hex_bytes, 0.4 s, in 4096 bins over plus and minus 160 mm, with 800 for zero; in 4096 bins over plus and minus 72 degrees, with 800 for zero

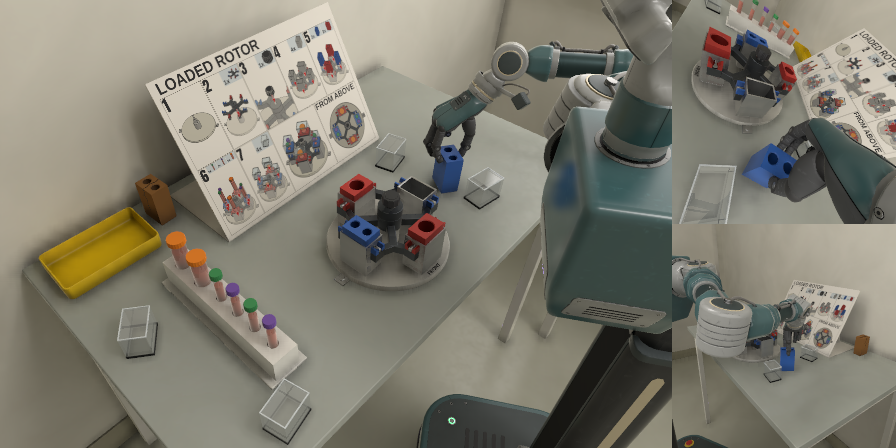R 236 714 925, 0 100 -1, -98 0 -21, 36, tips 15 18 125, 24 69 126, 6 70 126, -10 40 66, -21 39 59. Base. Camera 1583, -1 71 71, 100 1 0

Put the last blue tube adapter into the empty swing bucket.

8017F97E2800800800CE18239577A47E87817D67F67887C88008037D180B8007D5800800800
